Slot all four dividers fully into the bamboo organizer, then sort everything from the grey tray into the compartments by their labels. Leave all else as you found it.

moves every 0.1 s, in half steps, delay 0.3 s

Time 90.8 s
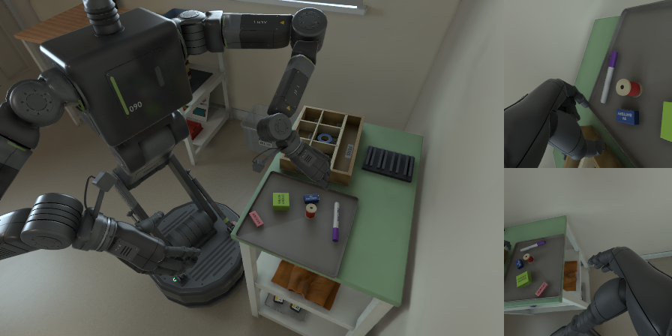C549 R454638320532570563572526435096t515488623i521606624m504606625r487607622l472604602e345622305 L537671381533590530433500574038t515490624i515417625m506457574r490460566l479460559e531594452

L495516488500510498500
L498510498
L500502502
hold
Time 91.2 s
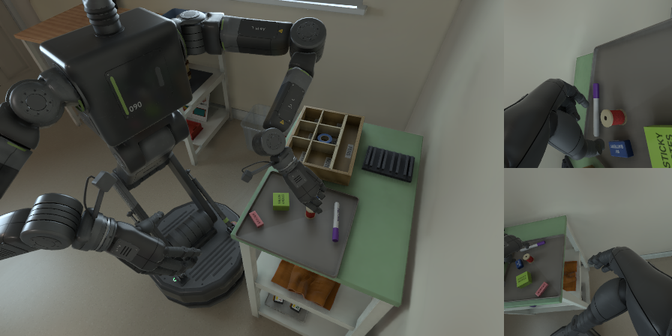C549 R454638320532570563572526435096t515488623i521606624m504606625r487607622l472604602e345622305 L533676368545587522456499590038t515490624i515417625m506457574r490460566l479460559e530596443

hold
hold
L500500502t500495500i500505500
L500504502
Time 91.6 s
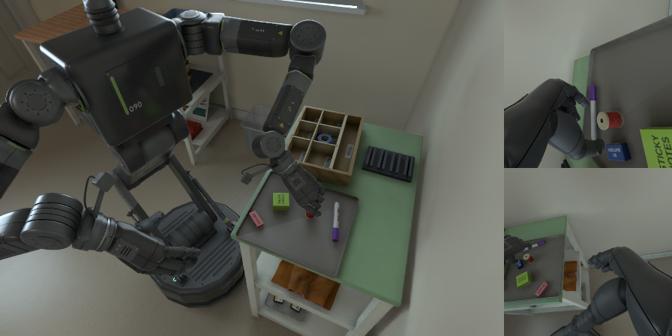C549 R454638320532570563572526435096t515488623i521606624m504606625r487607622l472604602e345622305 L533677367545587522457499590038t515490624i515417625m506457574r490460566l479460559e530597443

L500510502t500495500i500505500e500500498
L500514504t500499500i500501500e498502494
L500520502t500495500i501506500m500500499r500500499
L498526502t500499500i500501500m500499500r500501500
L500526502t500497500i500504500m500499500r500501500
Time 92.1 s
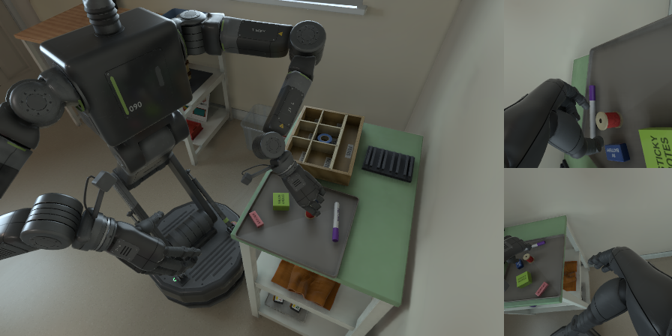C549 R454638320532570563572526435096t515488623i521606624m504606625r487607622l472604602e345622305 L533679367545587522457499590031t515485624i515422626m506457574r490460566l479460559e530598442

L500522502t500501500i500498500m500500501r500500501
L500514502
Lt500501500i500498500
Ll500501501
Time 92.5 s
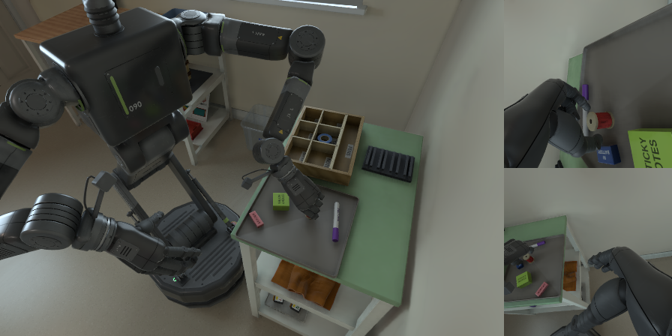C549 R454638320532570563572526435096t515488623i521606624m504606625r487607622l472604602e345622305 L533684367545587522457499590026t515482624i515425626m506456574r490460566l479460559e529601441

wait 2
Lt500495500i500506500
hold
Lt500495500i500506500
Lt500496500i500506500
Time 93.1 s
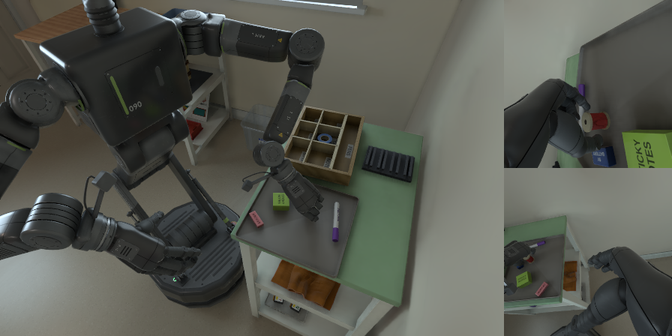C549 R454638320532570563572526435096t515488623i521606624m504606625r487607622l472604602e345622305 L533686367545587522457500590028t515483624i515423626m506456575r490460567l479461560e529602441

Lt500496500i500506500
Lt500496500i500506500
Lt500496500i500506500
Lt500496500i500506500
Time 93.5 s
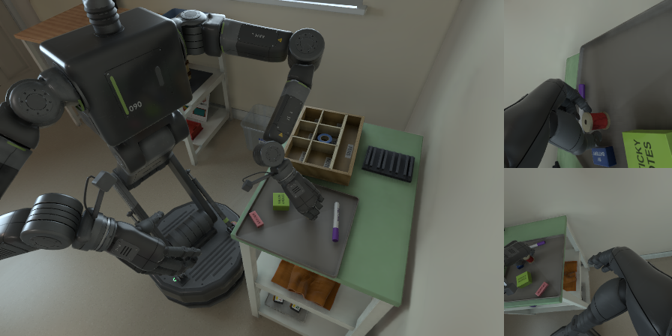C549 R454638320532570563572526435096t515488623i521606624m504606625r487607622l472604602e345622305 L533686367545587522457500590018t515477624i515432626m506456575r490460567l479461560e529602441

Lt500497499i500505498m500500499r500500499l500500499
Lt500492498i501509497m500500497r500500497l500499498
Lt501486496i502513495l501500497
Li502511496m500500497r500500497l501499497
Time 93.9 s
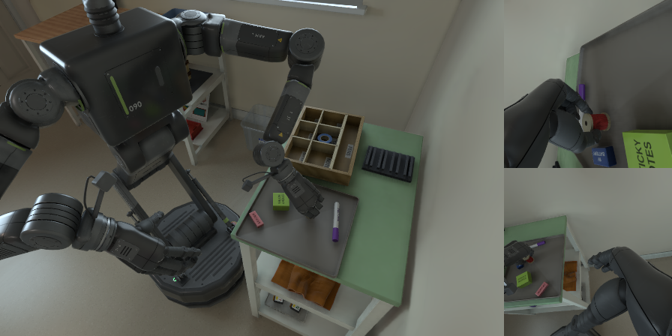C549 R454638320532570563572526435096t515488623i521606624m504606625r487607622l472604602e345622305 L533686367545587522457500590013t515475625i515436626m506456575r490460567l479461560e529602441

L500490502t501486496i502512496m500500497r500500497
L500476502t501486497m500500497r500500497l501500498
L500456502t501487497m500500497r500500497l500500498
L500440502e506460510
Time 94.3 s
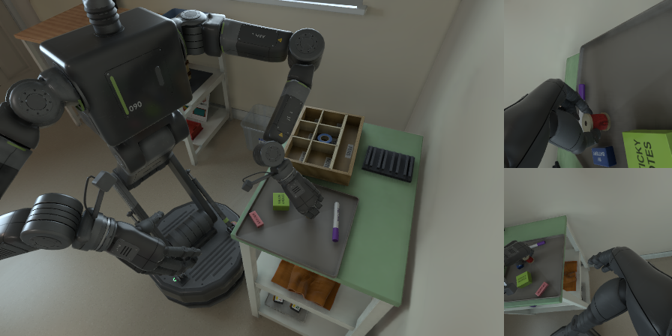C549 R454638320532570563572526435096t515488623i521606624m504606625r487607622l472604602e345622305 L533686367545587522457499590012t515474624i515437625m506456571r490460563l479461557e529602441

L498438502m500500497r500499497l500500498
L498450504
L500466502m500500497r500499497l500499498
hold
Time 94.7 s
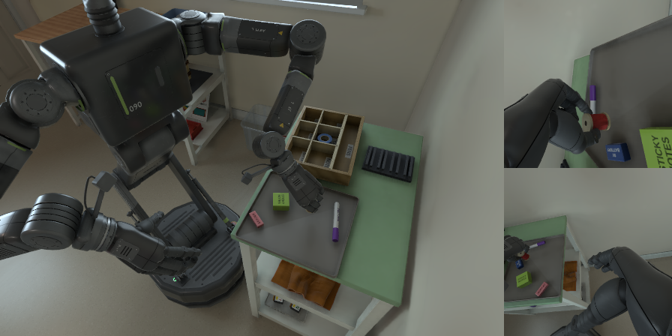C549 R454638320532570563572526435096t515488623i521606624m504606625r487607622l472604602e345622305 L533676367545587521457500590012t515474624i515437625m506456568r490460560l479460554e530597443

Lm500499497r500499498
L500498502l500499499
hold
L500498504r499498499
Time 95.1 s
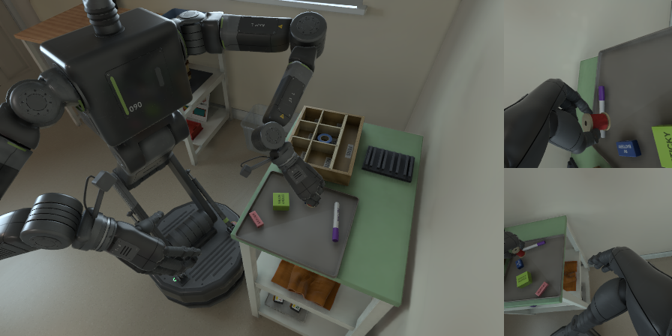C549 R454638320532570563572526435096t515488623i521606624m504606625r487607622l472604602e346622305 L533671367545587522457500590012t515474624i515437625m507456564r490459557l478459552e530593444

L503496514
L509496528
L516494553
L523492573e507488572
L530490593e504484596
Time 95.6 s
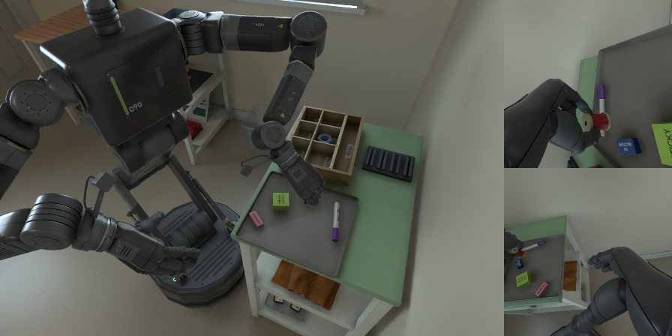C549 R454638320532570563572526435096t515488623i521606624m504606625r487607622l472604602e345622305 L533670369545587522457500590013t515474624i515437625m507455563r490457556l478458551e530593445

L535490606e497490616
L535492612e488494630
L535492612e476508637
L535492610
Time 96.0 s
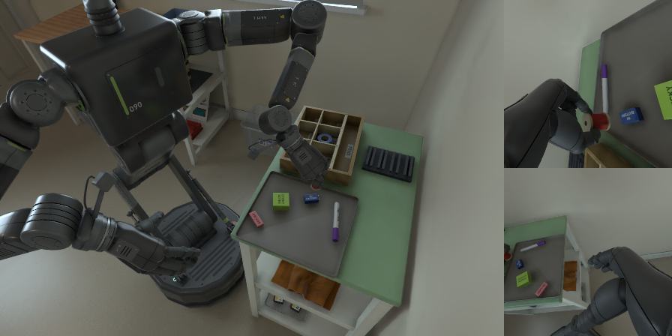C549 R454638320532570563572526435096t515488623i521606624m504606625r487607622l472604602e345622305 L538669385545587522457500590013t515474624i515437625m507455563r490457556l478458551e532591459

L535494612500500500500
L535496610
L535500610
L537500610
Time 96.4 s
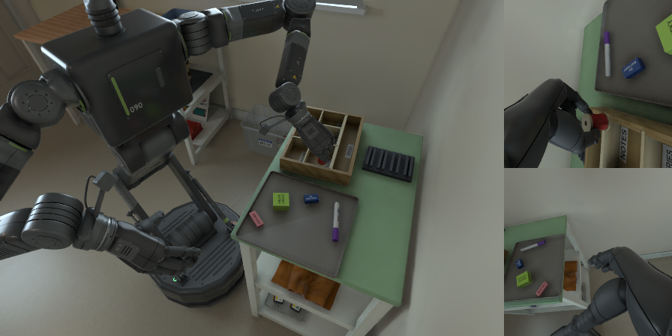C549 R454638320532570563572526435096t515488623i521606624m504606625r487607622l472604602e346623305 L546668408545587521457500590013t515474624i515437625m507455563r490457556l478458551e527592487

L537500610
L537502608e418510582
L535504608e421504570
L535506606
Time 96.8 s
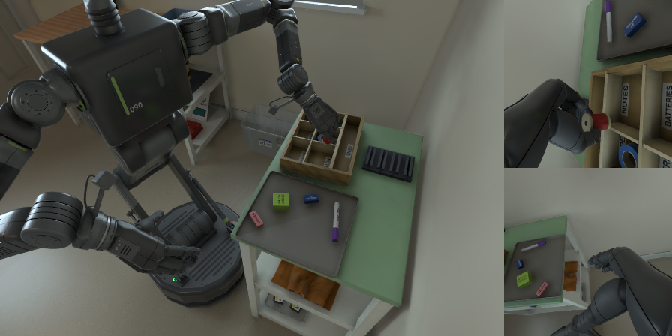C549 R454637320532570563572526435096t515488623i521606624m504606625r487607622l472604602e346623305 L554668434545587521458500591013t515474624i515437625m507455563r490457556l478458551e508596517

L535510604
L532514594
L525520575
L518530551500502500500
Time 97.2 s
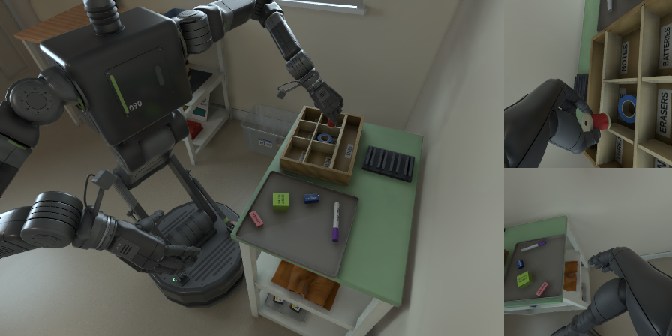C549 R454637321532570563572526435096t515488623i521606624m504606625r487607622l472604602e345622305 L560669453545587521458500591013t515474624i515437625m507455563r490457556l478458551e496596527

L511538529
L506544510
L502542500
L500534498
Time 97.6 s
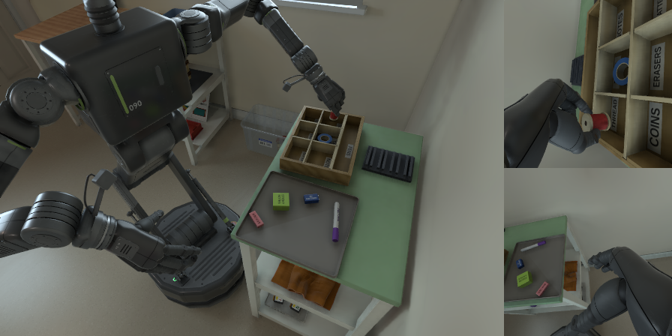C549 R454637321532571563572526435096t515488623i521606624m504606625r487607622l472604602e345622305 L565674468545587520458501591013t515474624i515437625m507455563r490457556l478458551e489595531

L498526498
L500516498
L500508498
hold
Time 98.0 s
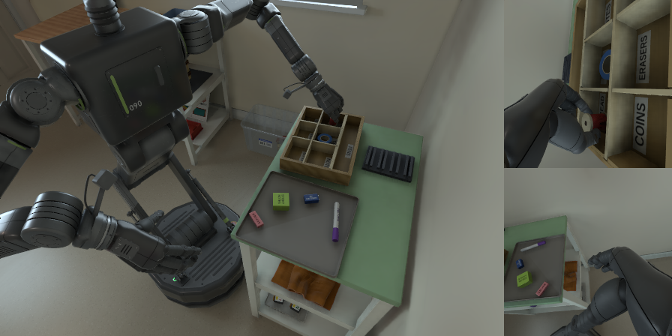C549 R454637321532571563572526435096t515488623i521606624m504606625r487607622l472604602e345622305 L565683469545587520458500591013t515474624i515437625m507455563r490457556l478458551e491597530

L500500498
L500500498
hold
hold
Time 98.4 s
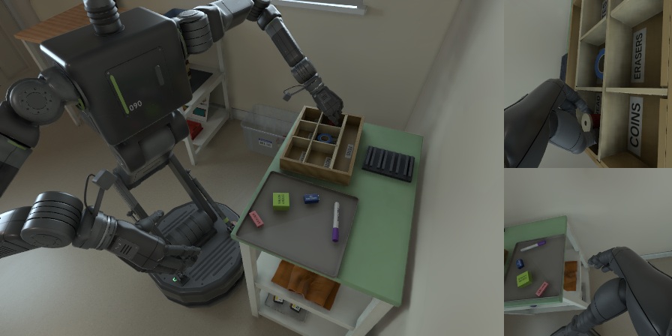C549 R454637321532571563572526435096t515488623i521606624m504606625r487607622l472604602e345622305 L565684469545587520458500591013t515474624i515437625m507455563r490457556l478458551e492598529

L500498498t501493499i501506499
Lt501500500i500501500
L500496498t500501500i500499500
Lt500502500i500499500
L500496498t500502500i500498500
L500496498t500502500i500497500
L500496500t500504500i500494500m500501504r500502504l500501501
L500494500t500502500m500501506r500501504l501502505
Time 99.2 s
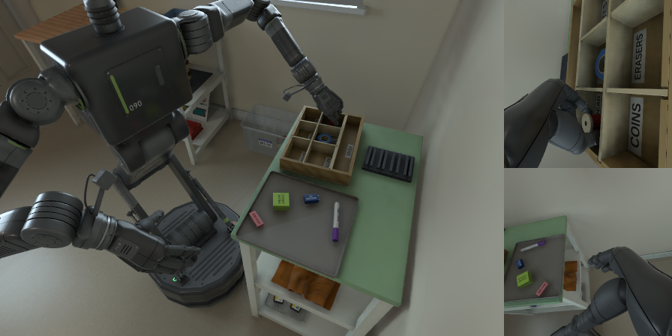C549 R454637321532571563572526435096t515488623i521606624m504606625r487607622l472604602e345622305 L565684468545587520458500591016t515476624i515435625m507455563r490457556l478458551e492597529

L500488498i500496500m500500506r500502507l500501504
L500482496m500500506r500500504l500501503
L498474490500498500500m500500505r500499503l500500502
L497466480500496500500m500501504r500500502
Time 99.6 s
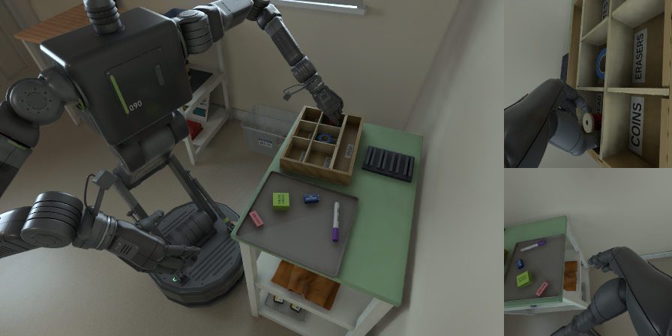C549 R454637321532571563572526435096t515488623i521606624m504606625r487607622l472604602e345622305 L565684469545587520458500591021t515479624i515430626m507456566r490458559l478460553e492597529

L496462460500490500500m500500502r500500502l501500502
L493464438502486500500
L490472415502482500500r500501501l501500502
L489480399500478500500r500501501
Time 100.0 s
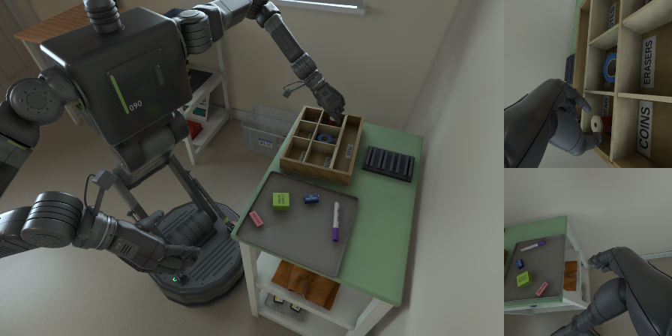C549 R454637321532571563572526435096t515488623i521606624m504606625r487607622l472604602e345622305 L565679467545587521457501590022t515479624i515428626m507456573r490458563l478460557e491596530

L487486391500476500500
L485488387500476500500r500500501e594488406
L485490387500476500500r500500501e591494390
L485492389500474500500e584496382
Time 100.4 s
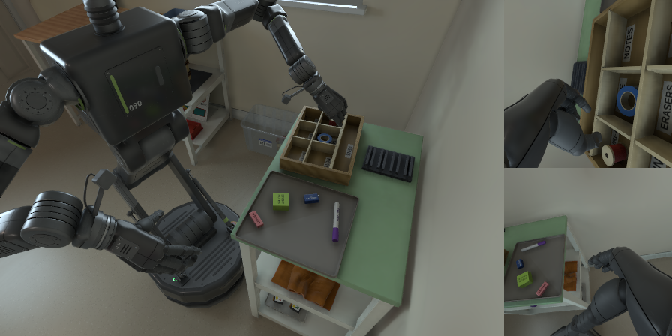C549 R454637321532571563572526435096t515488623i521606624m504606625r487607622l472604602e345622305 L563673451542587527446500584022t515479624i515428626m507456574r490459565l479460559e501596523

L485492389500474500500e574496371
L485492389500474500500
L485494389500476500500
L485496389500476500500
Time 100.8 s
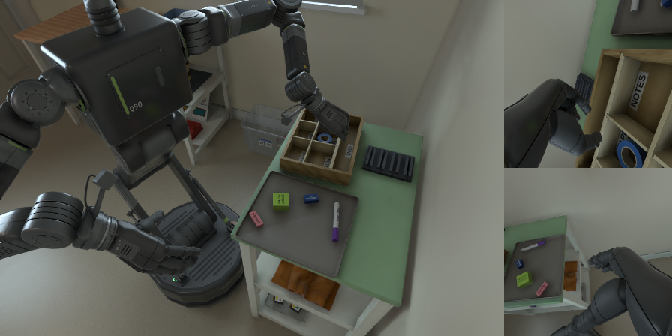C549 R454638320532571563572526435096t515488623i521606624m504606625r487607622l472604602e346622305 L559671426536587534430500572022t515479624i515428626m507456574r490460566l479460559e523594495

L485498391502476500500
L485498391500476500500
L485500391500476498500e498510368
L485500393500476498500e486512367
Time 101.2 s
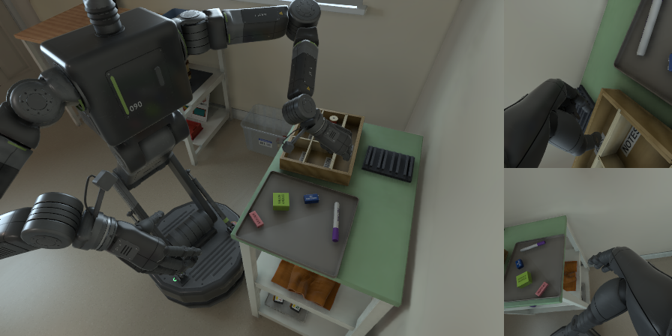C549 R454638320532571563571526435096t515488623i521606624m504606625r487607622l472604602e345622305 L557670406530587540420500560022t515479624i515428626m507456574r490460566l479460559e530595474

L485500391500476500500e476516373
L485502393500476500500e464522376
L485504393500476498500e452524376
L487508399498476498500e441526381
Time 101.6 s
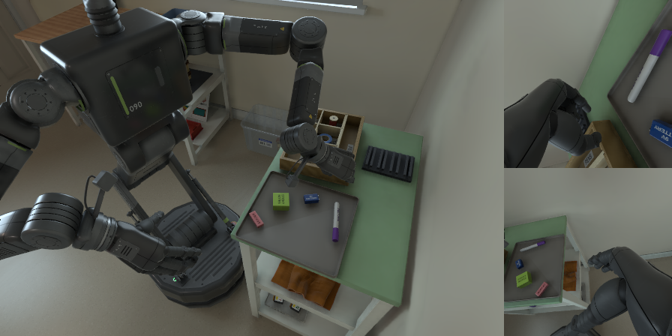C549 R454638320532571563571526435096t515488623i521606624m504606625r487607622l472604602e345622305 L554671383522587545410500545022t515479624i515428626m507456574r490460566l479460559e530598446

L488516411498480500500
L491524430498484500500
L496532456498490498500
L499534478498494498500
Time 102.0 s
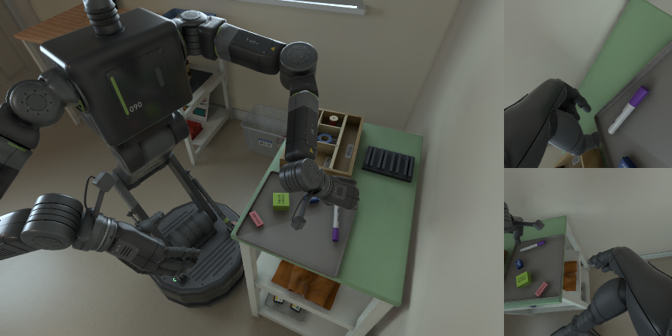C549 R454638320532570563572526435096t515488623i521606624m504606625r487607622l472604602e346622305 L550672361514586548404500528022t515479624i515428626m507456574r490460566l479460559e521603420

L502528492
L502520498
L502512502
hold
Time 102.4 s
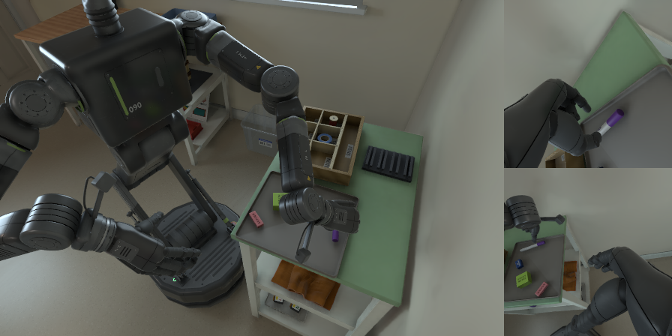C549 R454638320532570563572526435096t515488623i521606624m504606625r487607622l472604602e346622305 L549678349509587549402500519022t515479624i515428626m507456574r490460566l479460559e510610406

L498498502500500500500
hold
hold
L502500504t501495500i500505500
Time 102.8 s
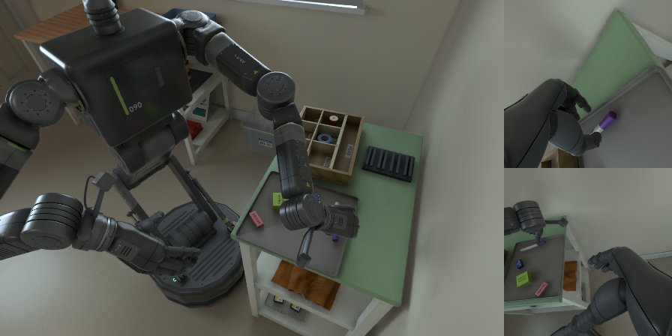C549 R454638320532570563572526435096t515488623i521606624m504606625r487607622l472604602e346622305 L549682349510587549402500519022t515479624i515428626m507456574r490460566l479460559e508612404

L502502504500502500500
L500506504t500495500i499505500
L498506504500502500500t500496500i500504500
L498508504500502500500t500497499i500505499r500500499
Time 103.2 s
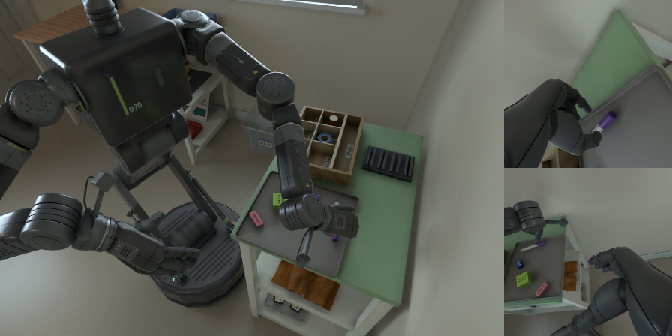C549 R454638320532570563572526435096t515488623i521606624m504606625r487607622l472604602e346622305 L549682349510587549402500519018t515477624i515430626m507456574r490460566l479460559e508612404

L498510504t500499500i500502500r500501500
L500518504500502500500t500498499i500503499
L500524502t500494499i501507498m500500498r500500498l500500499
L500524502t500501500i500501500m500500501r500499500l500501500
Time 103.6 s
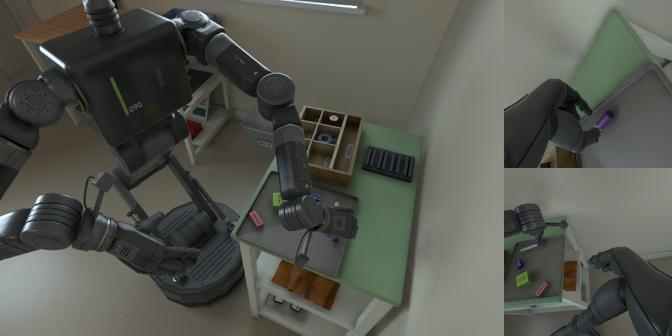C549 R454638320532570563572526435096t515488623i521606624m504606625r487607622l472604602e346622305 L549684349510587549402500521010t515472624i515436625m507456574r490460566l479460559e508613405

L500518504t500498500i500503500m499500500r500499499
L500510504t499503501i499495501m499500501r500500501
Lm500500501
Lt500502501
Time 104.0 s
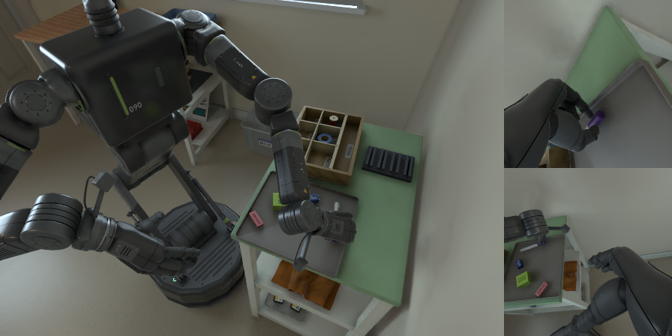C549 R454638320532570563572526435096t515488623i521606624m504606625r487607622l472604602e346622305 L549689349511586549402500521007t515470623i516439625m507456573r490460565l478461559e506616404

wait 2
Lt500494500i500504500
hold
Lt500494500i501504500
Lt500495500i501505500
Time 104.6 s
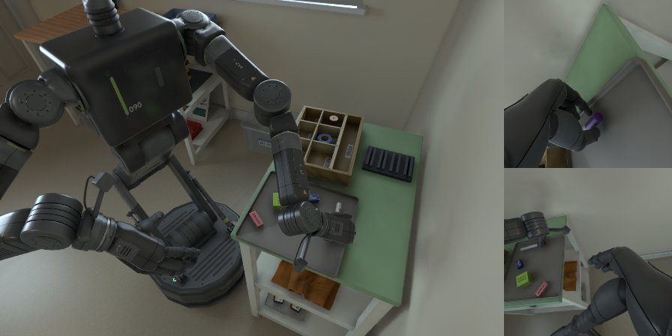C549 R454638320532570563572526435096t515488623i521606624m504606625r487607622l472604602e346622305 L549690349511586549402500521011t515472625i515435625m506456575r490460566l478461559e505617404

Lt501495499i501505499m500500499
Lt501490496i501509496m500500497r500500497l501499498
Lt501486494i502514494
Li502513495m500500497r500500497l501499497
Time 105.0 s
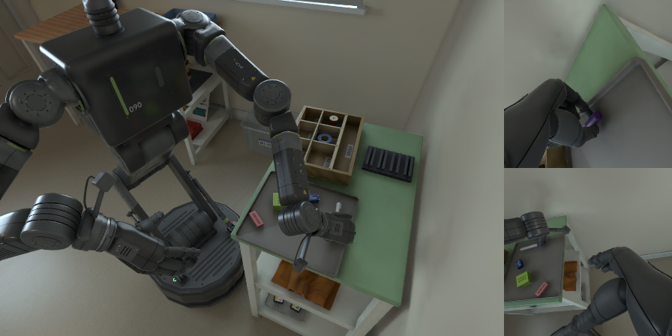C549 R454638320532570563572526435096t515488623i521606624m504606625r487607622l472604602e346622305 L549690349511587549402500521004t515466625i516439626m506456575r490460566l478461559e505617404

L500490502t501486495m500500497r500500497
L500476502t501486496m500500497l500500498
L500458502m500500497r500500497l500500498
L500442504e522460509
